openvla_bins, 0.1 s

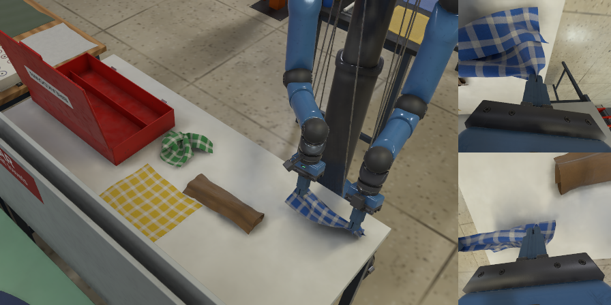R 228 120 1515, -9 82 56, -75 -43 51, 2. L 371 215 1429, -18 87 45, 67 44 -59, 2. Base. Camera 1305, 3 -69 -72

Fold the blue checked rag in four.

124 135 129 131 129 127 0 124 135 129 129 128 129 0 128 128 128
